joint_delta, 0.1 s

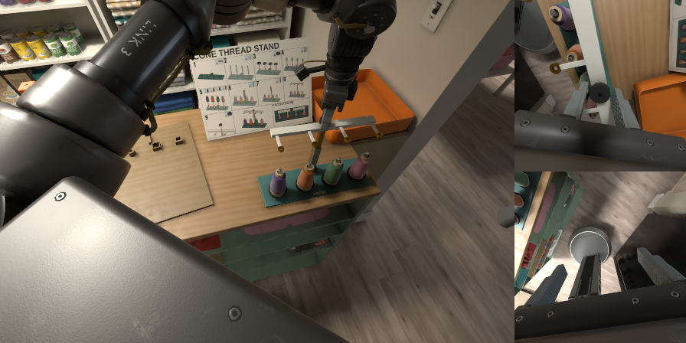R joints 142 36 -106 134 -71 41 -171, 362 -222 1269, 0 0 -100, 0 -100 0, 110. L joints 108 5 -118 69 -71 27 79, 615 112 1096, -1 0 -100, 97 26 -1, 38. Torso joints 838. Base. Head 29 54. Camera 114 36 1524, 51 29 -81, 49 -87 0

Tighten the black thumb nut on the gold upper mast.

R500500500500500499500500 L494504515498490490809500 B500500500
